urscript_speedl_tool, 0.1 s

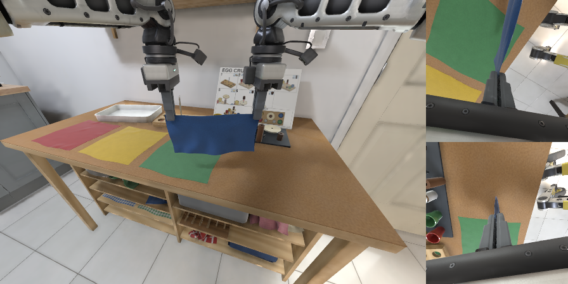R 118 135 363, 0 100 0, 2 0 -100, 2. L -112 136 358, 0 100 0, 2 0 -100, 2. Base. Head -7 31. Camera 325, 0 52 85, 100 0 0

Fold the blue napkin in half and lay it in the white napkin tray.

speedl(in_tool([-0.005, 0.001, -0.001, 0.00, 0.00, 0.00]), a=5) # right
rq_move(243) # right
speedl(in_tool([0.000, 0.000, 0.000, 0.00, 0.00, 0.00]), a=5) # left
rq_move(242) # left
set_base([0.030, -0.004, 0.58])
set_head([0.00, 0.00])
